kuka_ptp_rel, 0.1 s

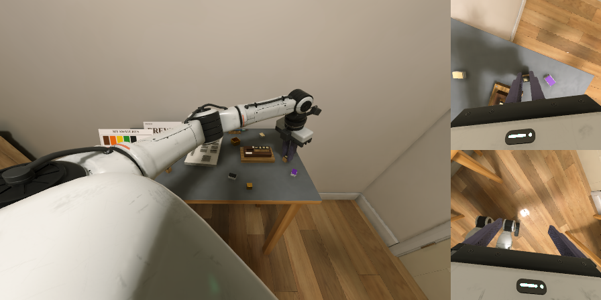R joints 122 64 -107 123 -72 93 -123, 360 -270 947, 0 0 -100, 0 -100 0, 128. L joints 75 22 -67 54 67 -86 12, 653 203 813, 17 -5 -98, -27 -96 0, 19. Torso joints 285. Head 45 41. Camera 130 59 1262, 53 53 -66, 71 -71 0

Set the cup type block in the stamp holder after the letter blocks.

L: PTP_REL {A1 0.59, A2 0.56, A3 0.45, A4 1.39, A5 -0.64, A6 -1.54, A7 5.22}
L: GRIP(0.0)
